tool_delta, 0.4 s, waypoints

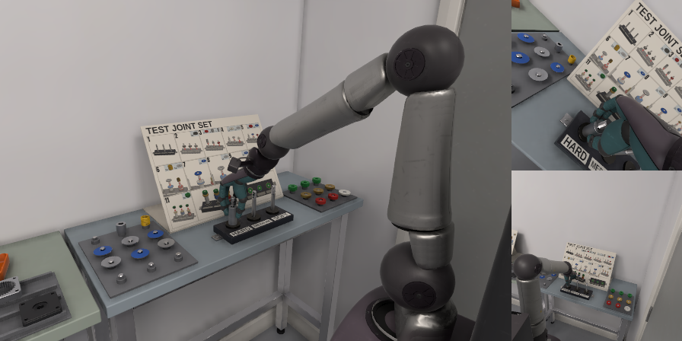R -49 382 786, 0 100 0, -75 0 66, 19, tips 15 30 125, 24 64 125, 6 63 125, -10 43 56, -22 42 51. Base. Camera 428, 1 32 95, 100 -3 0

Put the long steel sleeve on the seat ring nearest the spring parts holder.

R500500500500500500519t500490500i500508500m500510500r500499504l500499503 B500500500
